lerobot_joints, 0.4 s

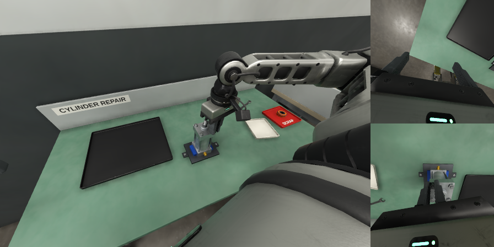R joints 108 81 -107 136 -87 89 53, 297 -290 156, 0 0 -100, -3 100 0, 12. L joints -31 133 36 112 123 -74 42, 395 257 253, 0 0 -100, 0 -100 0, 110. Torso joints 452. Base. Head -33 45. Camera 108 -44 477, 59 -39 -71, -54 -84 0
{"right_j1.pos": 107.9, "right_j2.pos": 80.9, "right_j3.pos": -106.6, "right_j4.pos": 135.9, "right_j5.pos": -87.3, "right_j6.pos": 88.8, "right_j7.pos": 53.0, "right_grip.pos": 11, "left_j1.pos": -31.2, "left_j2.pos": 133.4, "left_j3.pos": 35.6, "left_j4.pos": 111.6, "left_j5.pos": 123.1, "left_j6.pos": -74.2, "left_j7.pos": 41.6, "left_grip.pos": 100, "t1.pos": 451.6, "forward.pos": 0.0, "left.pos": 0.0, "turn_left.pos": 0.0, "pan.pos": -33.0, "tilt.pos": 44.9}

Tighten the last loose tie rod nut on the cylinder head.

{"right_j1.pos": 106.2, "right_j2.pos": 80.6, "right_j3.pos": -104.8, "right_j4.pos": 136.0, "right_j5.pos": -87.3, "right_j6.pos": 88.9, "right_j7.pos": 80.6, "right_grip.pos": 25, "left_j1.pos": -31.2, "left_j2.pos": 133.4, "left_j3.pos": 35.6, "left_j4.pos": 111.6, "left_j5.pos": 123.1, "left_j6.pos": -74.2, "left_j7.pos": 41.6, "left_grip.pos": 100, "t1.pos": 451.5, "forward.pos": 0.0, "left.pos": 0.0, "turn_left.pos": 0.0, "pan.pos": -32.9, "tilt.pos": 44.9}
